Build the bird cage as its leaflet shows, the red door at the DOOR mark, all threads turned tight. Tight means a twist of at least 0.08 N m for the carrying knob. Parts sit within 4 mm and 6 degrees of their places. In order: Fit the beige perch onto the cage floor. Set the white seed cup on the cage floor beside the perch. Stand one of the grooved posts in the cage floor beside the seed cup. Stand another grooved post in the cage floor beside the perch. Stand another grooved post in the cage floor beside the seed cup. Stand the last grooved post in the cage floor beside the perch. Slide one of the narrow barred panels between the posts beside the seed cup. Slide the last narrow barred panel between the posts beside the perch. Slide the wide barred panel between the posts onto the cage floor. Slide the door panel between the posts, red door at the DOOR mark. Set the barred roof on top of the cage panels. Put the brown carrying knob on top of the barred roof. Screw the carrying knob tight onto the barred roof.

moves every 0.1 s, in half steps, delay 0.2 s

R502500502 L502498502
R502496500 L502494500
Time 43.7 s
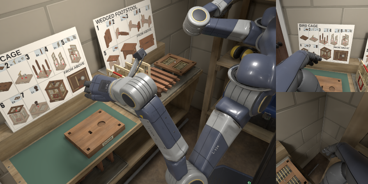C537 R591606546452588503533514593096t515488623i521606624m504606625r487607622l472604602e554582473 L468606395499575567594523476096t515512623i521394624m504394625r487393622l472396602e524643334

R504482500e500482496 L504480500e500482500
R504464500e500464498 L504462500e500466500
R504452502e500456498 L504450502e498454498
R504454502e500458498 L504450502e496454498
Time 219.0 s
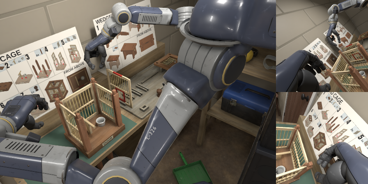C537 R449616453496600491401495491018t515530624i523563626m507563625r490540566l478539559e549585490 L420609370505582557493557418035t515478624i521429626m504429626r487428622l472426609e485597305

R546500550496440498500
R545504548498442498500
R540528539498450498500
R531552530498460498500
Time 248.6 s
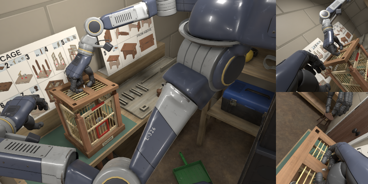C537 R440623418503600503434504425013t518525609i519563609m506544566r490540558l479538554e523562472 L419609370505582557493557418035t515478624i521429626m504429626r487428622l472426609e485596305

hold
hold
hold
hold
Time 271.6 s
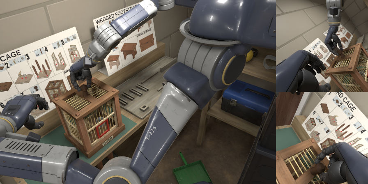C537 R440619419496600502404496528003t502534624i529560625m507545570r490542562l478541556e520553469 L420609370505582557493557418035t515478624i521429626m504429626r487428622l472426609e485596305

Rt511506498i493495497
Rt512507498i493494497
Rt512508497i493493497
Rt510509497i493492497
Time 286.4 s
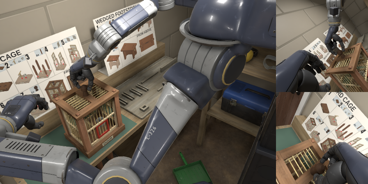C537 R440619419496600502404496528018t516525624i517570625m507545570r490542562l478541556e520553469 L420609370505582557493557418035t515478624i521429626m504429626r487428622l472426609e485596305

Rt491509500i508492500
Rt500510499i500491499
Rt507511499i494489498
Rt508510499i494490498
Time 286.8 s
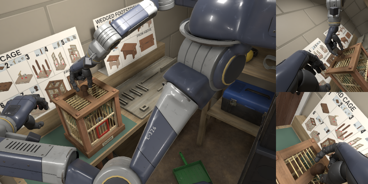C537 R440619419496600502404496528007t499532625i533563625m507545570r490542562l478541556e520553469 L420609370505582557493557418035t515478624i521429626m504429626r487428622l472426609e485596305

Rt509505500i495493498
Rt509505499i495494497
Rt510505498i494495497
Rt511505498i493495497
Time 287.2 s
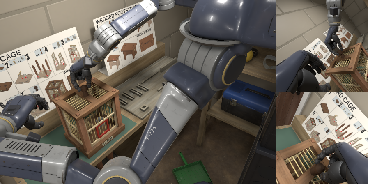C537 R440619419496600502404496528003t502534624i529560625m507545570r490542562l478541556e521553469 L420609370505582557493557418035t515478624i521429626m504429626r487428622l472426609e485596305

Rt512506498i493494498
Rt512507498i493493498
R504498500t511509497i493492497
Rt509510497
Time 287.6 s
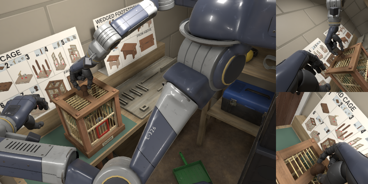C537 R440619419496600502404496528010t509530624i523565625m507545570r490542562l478541556e520553469 L420609370505582557493557418035t515478624i521429626m504429626r487428622l472426609e485596305

Rt507511497i497490497
Rt502498500i498502500
Rt501495500i499505500
Rt499496500i501504500
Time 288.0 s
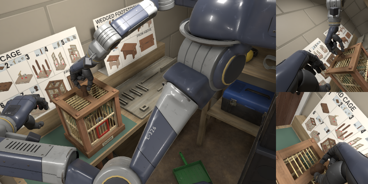C537 R440620419496600502404496528012t517529624i515566625m507545570r490542562l478541556e520554469 L420609370505582557493557418035t515478624i521429626m504429626r487428622l472426609e485596305

Rt493498500i507502500
Rt485503500i513497500
Rt483507500i516493500
Rt488508500i511492500
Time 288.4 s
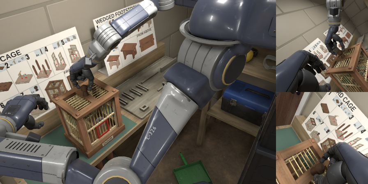C537 R440619419496600502404496528018t513525624i519570625m507545570r490542562l478541556e520553469 L420609370505582557493557418035t515478624i521429626m504429626r487428622l472426609e485596305

Rt497509499i503492499
Rt505510499i496490498
Rt508511499i494490498
Rt508506500
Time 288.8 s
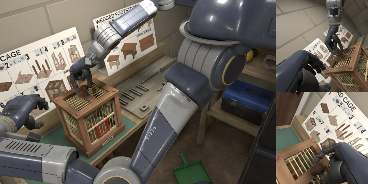C537 R440619419496600502404496528004t500534624i531561625m507545570r490542562l478541556e520553469 L420609370505582557493557418035t515478624i521429626m504429626r487428622l472426609e485596305

Rt508506499i495494498
Rt509505499i494495498
Rt510505498i493495497
Rt511506498i493494497
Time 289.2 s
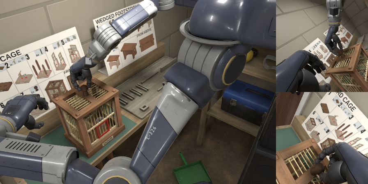C537 R440619419496600502404496528004t502534624i529561625m507545570r490542562l478541556e520553469 L420609370505582557493557418035t515478624i521429626m504429626r487428622l472426609e485596305

Rt512507498i493494497
Rt512508497i494493497
Rt511510497i495491497
Ri497490498
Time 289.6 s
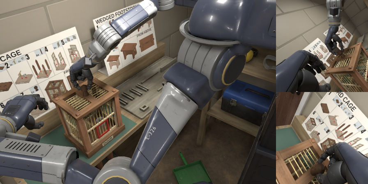C537 R440620419496600502404496528011t510529625i521565625m507545570r490542562l478541556e520554469 L420609370505582557493557418035t515478624i521429626m504429626r487428622l472426609e485596305

Rt503499500i497501500
Rt502496500i498504500
Rt501496500
Rt496497500i504503500
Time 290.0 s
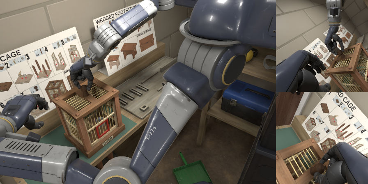C537 R440620419496600502404496528014t517528624i515568626m507545570r490542562l478541556e521554469 L420609370505582557493557418035t515478624i521429626m504429626r487428622l472426609e485596305

Rt488501500i511499500
Rt483505500i516495500
Rt484508500i514492500
Rt493509499i507492499
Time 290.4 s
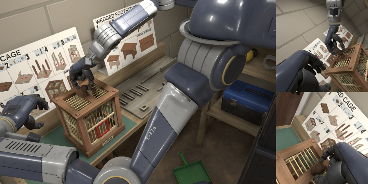C537 R440619419496600502404496528017t510525625i522570625m507545570r490542562l478541556e520553469 L420609370505582557493557418035t515478624i521429626m504429626r487428622l472426609e485596305

Rt502510499i498491498
R504500500t508511499i494490498
Rt509506500
Rt509505500i496494499
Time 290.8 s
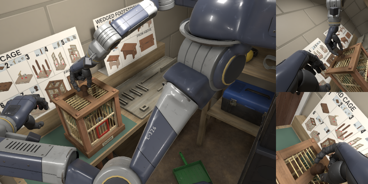C537 R440619419496600502404496528003t500535624i531560624m507545570r490542562l478541556e520553469 L420609370505582557493557418035t515478624i521429626m504429626r487428622l472426609e485596305

Rt509505499i495494498
Rt510505498i494494497
Rt511506498i493494497
Rt512506498i493494497
